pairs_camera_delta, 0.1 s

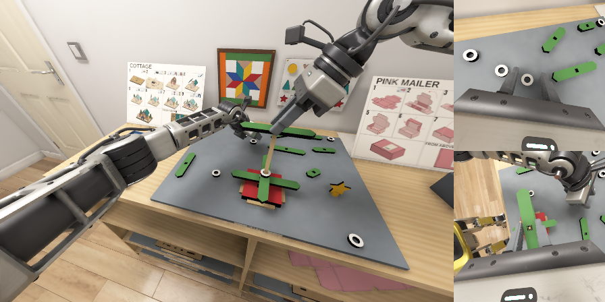R 110 -57 330, -48 58 65, 27 -61 75, 25. L 113 -68 629, 51 23 83, 70 45 -55, 44. Base. Head 1 39. Camera 400, 0 -77 -63

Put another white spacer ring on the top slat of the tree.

R: position x=+0 y=+2 z=+1 grip=-25 | L: position x=+0 y=+13 z=+9 | head pan=+0.1 tilt=+0.0
